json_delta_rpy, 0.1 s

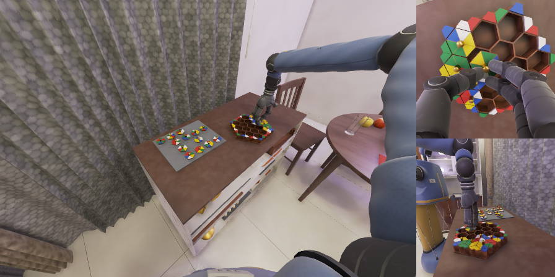R 871 -501 100, -2 7 -100, -20 98 7, 3, tips 0 -13 175, 15 14 177, -15 10 176. Base. Head -10 42. Camera 140 -22 662, 73 -13 -67, -17 -98 0

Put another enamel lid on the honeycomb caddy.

{"arm": {"position": {"x": 0.1, "y": -0.9, "z": -3.2}, "rotation": {"roll": 0.2, "pitch": 0.0, "yaw": 0.0}, "grip": 0.00}}
